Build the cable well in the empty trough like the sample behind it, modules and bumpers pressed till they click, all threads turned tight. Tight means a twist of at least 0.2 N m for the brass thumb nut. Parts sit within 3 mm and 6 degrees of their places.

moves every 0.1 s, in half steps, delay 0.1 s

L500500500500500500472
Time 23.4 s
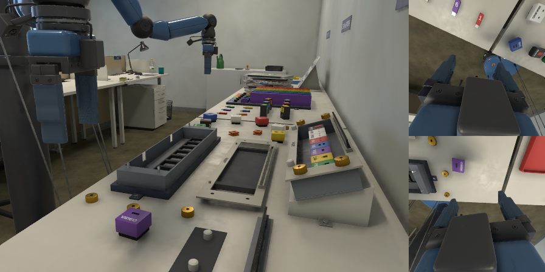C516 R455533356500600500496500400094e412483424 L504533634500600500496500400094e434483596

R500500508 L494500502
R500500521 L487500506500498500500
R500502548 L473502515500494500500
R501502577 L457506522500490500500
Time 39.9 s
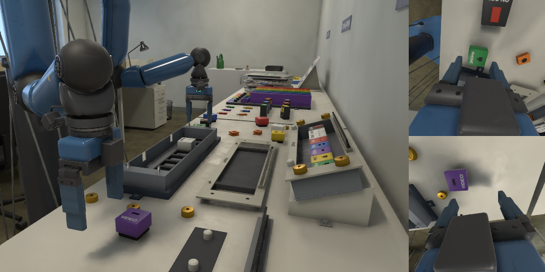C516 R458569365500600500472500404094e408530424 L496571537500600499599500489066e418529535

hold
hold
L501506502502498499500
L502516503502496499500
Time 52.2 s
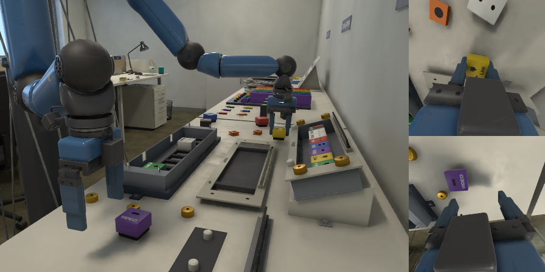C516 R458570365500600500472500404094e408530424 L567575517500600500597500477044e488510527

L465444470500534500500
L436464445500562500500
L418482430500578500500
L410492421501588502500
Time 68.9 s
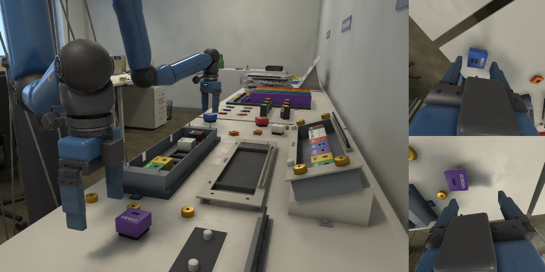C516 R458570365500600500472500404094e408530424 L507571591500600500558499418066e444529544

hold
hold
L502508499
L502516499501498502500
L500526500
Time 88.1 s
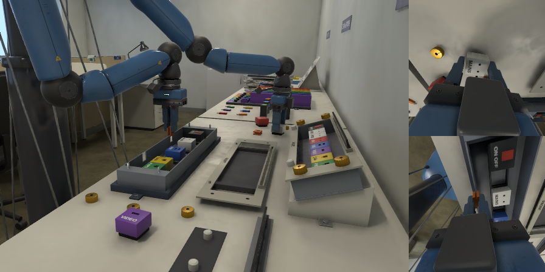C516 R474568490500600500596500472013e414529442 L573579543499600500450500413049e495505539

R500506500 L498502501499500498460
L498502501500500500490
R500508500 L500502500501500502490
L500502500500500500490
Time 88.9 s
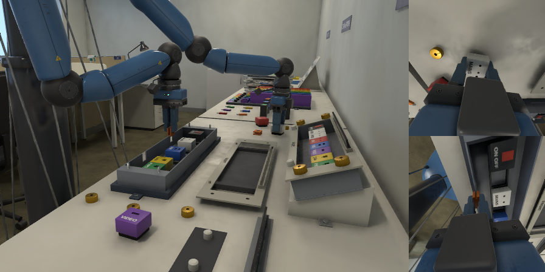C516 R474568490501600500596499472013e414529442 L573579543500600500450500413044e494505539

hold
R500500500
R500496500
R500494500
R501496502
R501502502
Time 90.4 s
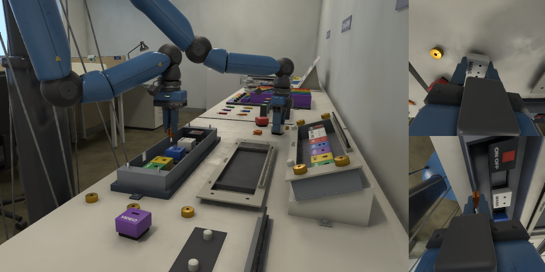C516 R474569491501600500596499472013e414529441 L573579543499600500450500413044e495505539

R500522500500500500510
R500514500
hold
hold
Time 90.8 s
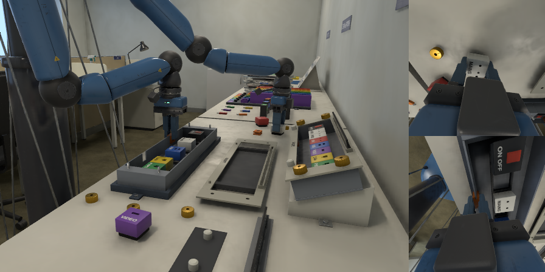C516 R474574491500600500596500472013e413529441 L573579543499600500450500413044e495505539

R500496500
R500486500 L500492500
R501472497500502500540 L500476500
R499458479500508500540 L502450499
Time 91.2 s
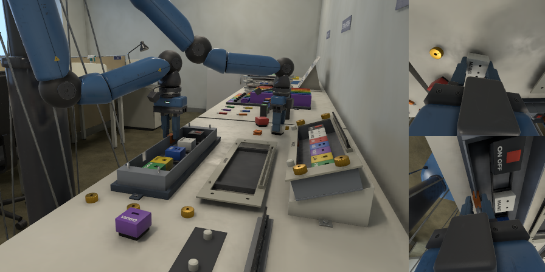C516 R474573491500600500596500472023e413529441 L572579543500600500450500413044e494506539

R497452453500518500529 L494432494500496500500
R495470414500534500500 L462438476500476500500
R495492384500548500500 L428458455500454500500
R494500370500552500500 L408478441501444502500
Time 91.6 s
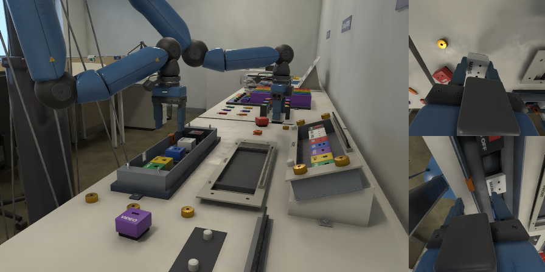C516 R474565483501600500592500462066e410530437 L571568542500600500454500411044e489510537

R496500369500554500500 L399490437501438502500
R496502369498554501500 L396496436500436500500
R496502369498554501500 L399498437498434501500
R496502369497554499500 L399496437499434503500
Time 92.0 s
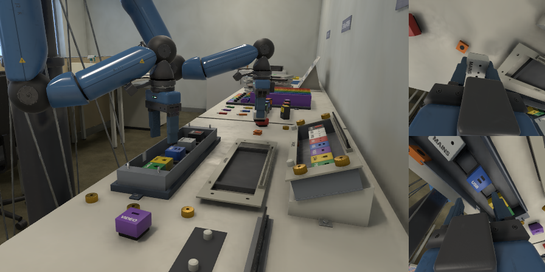C516 R473565451500600501566501425066e400530431 L548563527501600501502501400044e470522532

R496502369497554499500 L398496435498436501500
R495502368498554501500 L398496435498436497500
R497502367498554501500 L398496435497434495500
R498504368497554499500 L398496435495434496500
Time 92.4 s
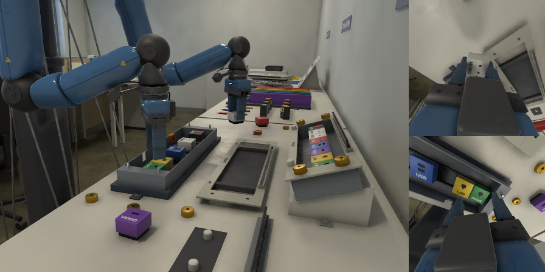C516 R472565422500600501530501405066e397530432 L526562513502600500549499413044e451528531

R496508369497554499500 L401498436495436499500
R496516369498552501500 L402498438493438500500
R498522373497550502500 L407500442494440501500
R497522387496546500500 L424508452498452504500
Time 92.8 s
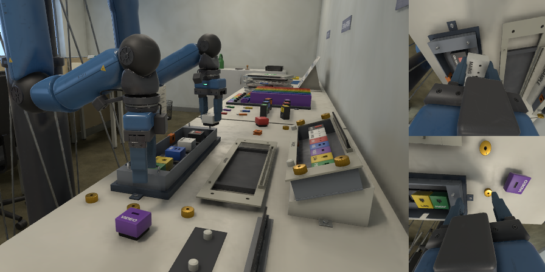C516 R471567393500600501490501401066e404530430 L504561499505600498584495447044e434530534

R498518408497538499500 L444518466500466507500
R499512437498526501500 L469526484502480508500
R501508462498514501500 L490526495504494507500
R501504483 L500514500
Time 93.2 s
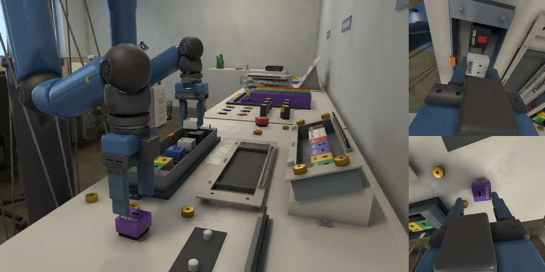C516 R471571373500600501462501407066e411529424 L491564492502600499596498472044e429530537

R501500495499502498500
hold
hold
hold
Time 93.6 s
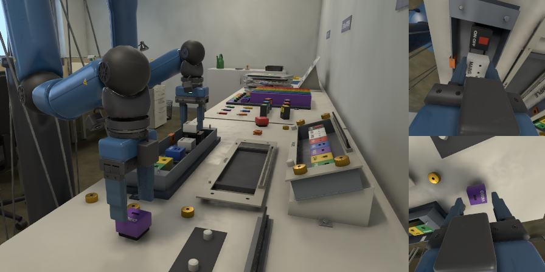C516 R471572371500600500460500408066e412529423 L491566492500600500596500472044e429530537

R500500500
L500500500
hold
R500500500
R500506500 L500508500
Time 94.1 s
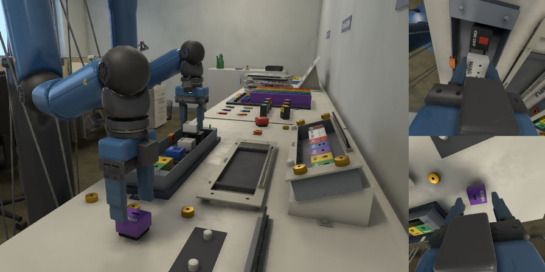C516 R471572371500600500460500408066e412529423 L491566492500600500596500472044e429530537

R500514500500498500500 L500518500
R498526501 L500524500
R498534501500500500487 L500528500
R500528500 L498528501
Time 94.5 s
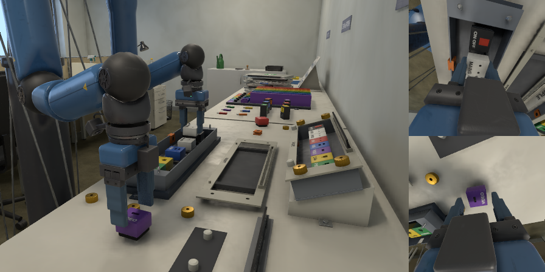C516 R471575371500600500461500408066e411529423 L491570492500600500596500472044e429530537

R500518500500500500460 L498528501
R498508501500500500460 L500528500
R500502500500500500460 L500528500
R500500500500500500460 L500528500
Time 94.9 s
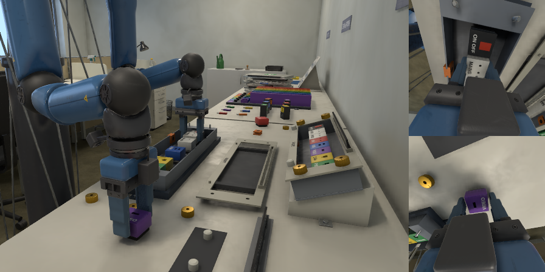C516 R471579371500600500460500408049e411529424 L491576492500600500596500472044e428530538

R500500500500500500490 L500532500
R502502499500500500490 L500534500
R505502497499500503490
hold
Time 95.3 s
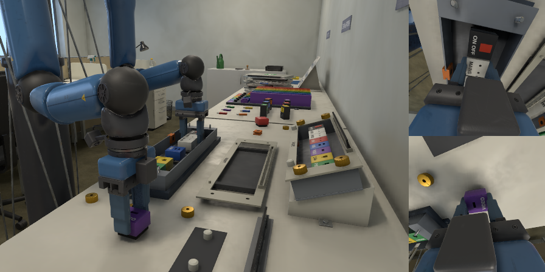C516 R470579371501600500460500408044e411529424 L491577492500600500596500472044e428530538

R506500499500500500500
R504500500
hold
hold
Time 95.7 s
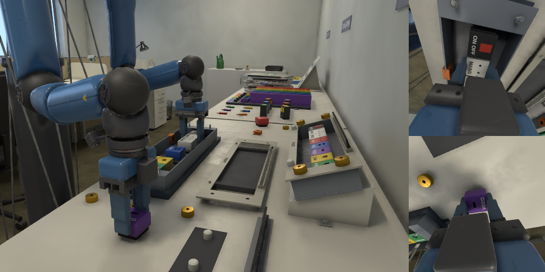C516 R470579371500600500460500408044e411529424 L491577492500600500596500472044e428530538

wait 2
R506500499
R508502498
R508502498
hold
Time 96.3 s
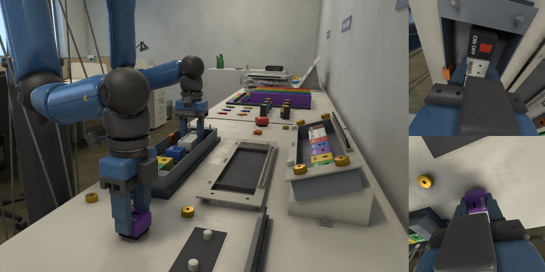C516 R471579371500600500460500408044e411529423 L491577492500600500596500472044e428530538

hold
L500526500
L500518500
L500508500
L500502500501498502513
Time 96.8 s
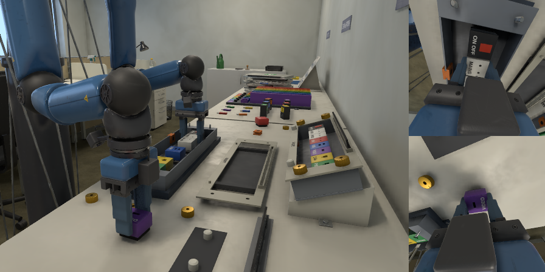C516 R471579371500600500460500408044e411530423 L491577492500600500596500472044e428530538

L499500498
hold
hold
L500500500500500500500
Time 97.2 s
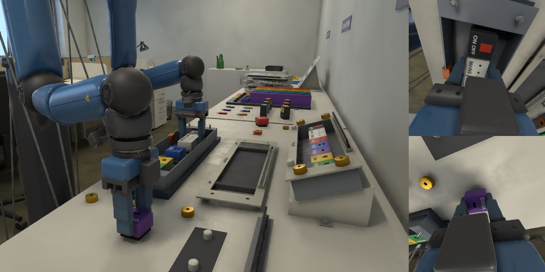C516 R471579371500600500460500408044e411530423 L491577492500600500596500472052e427530539

hold
R500498500 L498498501
R500488500 L500488500
R501472502 L501474502500500500491
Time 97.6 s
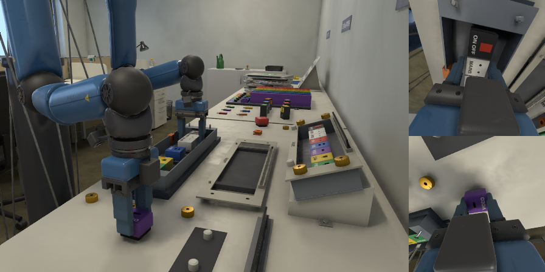C516 R471579371500600500460500408044e411529423 L491577492500600500596500472057e427530539

R500446504 L506452506500504500500
R501428513500506500500 L514440512501512502500
R505440551499530498500 L542458535501536502500
R509462593501552497500 L572484562500562500500
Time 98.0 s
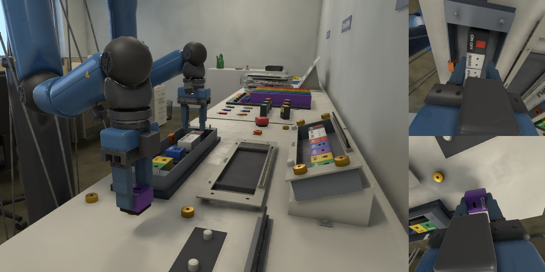C516 R472566373501600499456500410044e412529423 L494566494500600500593500464048e429530537

R513478618500562496500 L586500577500574500500
R514486624501568495500 L589506582500578500500
R513492626503570493500 L591510581500580500500
R511496627506570494500 L591514578500580500500
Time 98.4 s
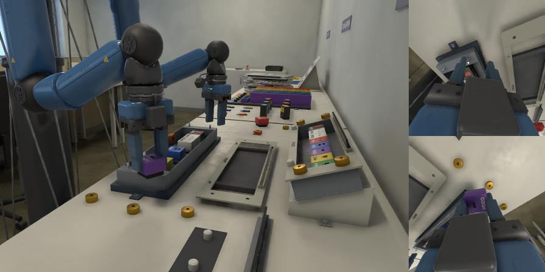C516 R474562396503600498423501436044e405530430 L510566509499600500566500424048e438530533

R511498627507568496500 L591516578501580497500
R514500627508568498500 L591516581501578497500
R513500626509568499500 L589514577502576499500
R511502619507566500500 L584514573502572499500
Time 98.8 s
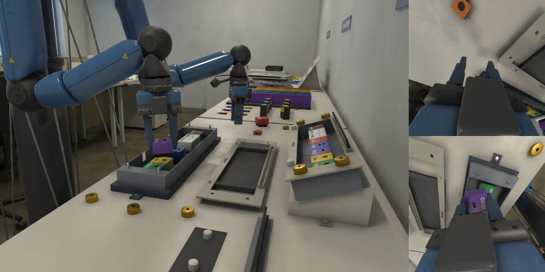C516 R477561427505600499401505490044e399530432 L533569528499600499503499400048e453528533

R508508598507554503500 L569512561500562500500
R504518572503540505500 L554510547499548498500
R500526539501522506500 L537506531501532497500
R498526513501508506500 L520504518502520499500
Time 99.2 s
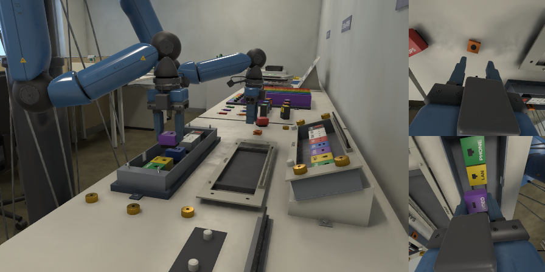C516 R479562445503600500403503525044e402530432 L546571540499600499464499407048e467523537

R498516501 L510500508
hold
L500500500
hold
hold
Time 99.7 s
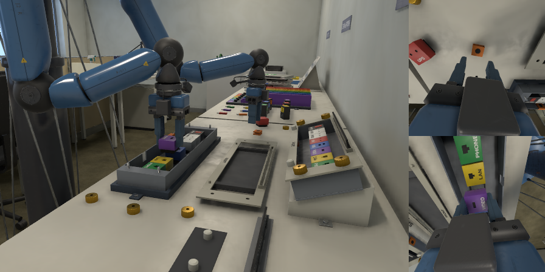C516 R479566447500600500404500528044e403530432 L549572543500600500456500410048e470522538

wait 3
R496500500
R494500501
hold
hold
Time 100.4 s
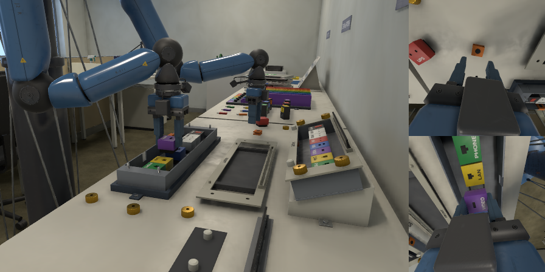C516 R478566447500600500404500528044e402530432 L549572542500600500456500410048e470522538

R498508501 L500510500
R497520502499500503500 L500522500
R498526501 L500536500
R501526502 L500544500500500500491
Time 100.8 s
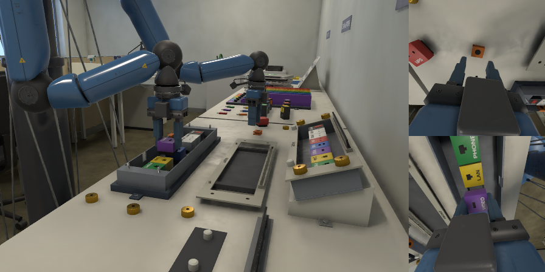C516 R477569447499600500404499528044e402530432 L549574542499600500456500410048e470522538

R500528500 L500538500
R500528500 L500526500499500498477
R500528500 L500512500
R500526500
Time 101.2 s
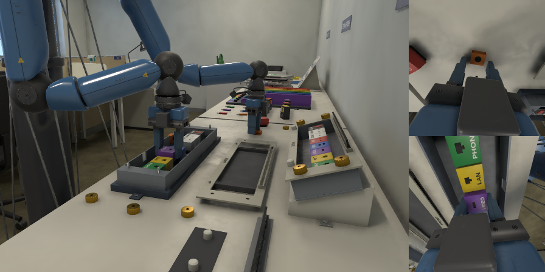C516 R478575447499600500404499528044e401530431 L549582542500600500456500410048e469522538

R497532502
R498532501500500500500
R497534502
hold
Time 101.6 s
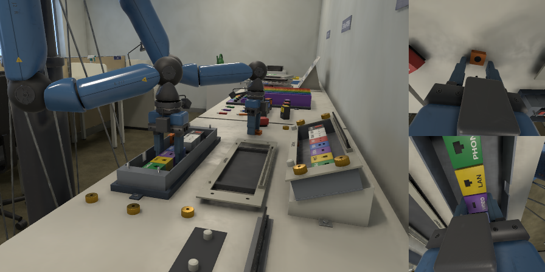C516 R478577447500600499404500528044e401530431 L548582542500600499456500410048e469522538

L504502500501500502500
hold
hold
hold
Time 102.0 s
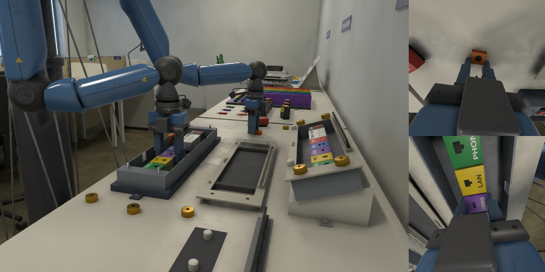C516 R478577447500600499404500528044e401530431 L548582543500600500456500410029e469522537

hold
L504504500
L507504500
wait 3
R497526502
R497516502
